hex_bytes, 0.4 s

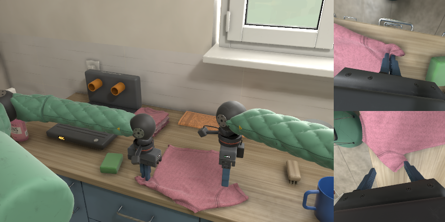R 175 637 766, 0 100 0, 25 0 97, 79. L -90 729 868, 0 100 0, -89 1 46, 4. Camera 744, -1 47 88, 100 2 0

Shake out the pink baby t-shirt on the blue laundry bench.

8008008008008008004927F27EA782800800800F45
